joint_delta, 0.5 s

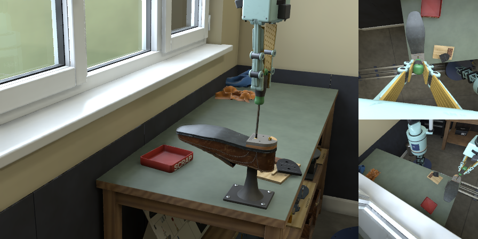R joints -45 38 88 0 54 -106, 627 591 1139, -1 0 -100, -49 -87 1, 31. Torso joints 213. Base. Camera 691 1876 1429, 12 -94 -31, -99 -13 2

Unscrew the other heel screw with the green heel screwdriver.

R500501499498500038470 B500500500
